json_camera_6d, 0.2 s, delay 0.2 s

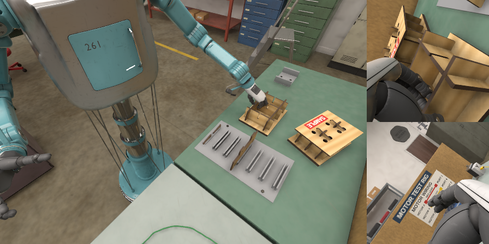R -333 127 381, 96 2 -27, -19 76 -62, 96, tips 15 -12 123, 21 106 124, 4 106 125. L 376 -92 924, 31 38 87, -72 -50 47, 17, tips 15 -31 124, 21 -63 126, 4 -63 125. Base. Camera 1587, -2 -67 -74
{"right": {"position": [-0.333, 0.127, 0.381], "rotation": [-0.187, -0.648, -0.738, -0.191, 0.761, -0.620], "gripper": 0.096, "thumb": [0.015, -0.012, 0.123], "index": [0.021, 0.106, 0.124], "middle": [0.004, 0.106, 0.125]}, "left": {"position": [0.376, -0.092, 0.924], "rotation": [-0.617, 0.778, -0.115, -0.723, -0.503, 0.473], "gripper": 0.017, "thumb": [0.015, -0.031, 0.124], "index": [0.021, -0.063, 0.126], "middle": [0.004, -0.063, 0.125]}, "base": [0.000, 0.000, 0.000]}

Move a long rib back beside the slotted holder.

{"right": {"position": [-0.333, 0.127, 0.381], "rotation": [-0.187, -0.648, -0.738, -0.191, 0.761, -0.620], "gripper": 0.096, "thumb": [0.015, -0.012, 0.123], "index": [0.021, 0.106, 0.124], "middle": [0.004, 0.106, 0.125]}, "left": {"position": [0.376, -0.092, 0.924], "rotation": [-0.617, 0.779, -0.115, -0.723, -0.502, 0.475], "gripper": 0.005, "thumb": [0.015, -0.036, 0.124], "index": [0.021, -0.056, 0.126], "middle": [0.004, -0.058, 0.125]}, "base": [0.000, 0.000, 0.000]}
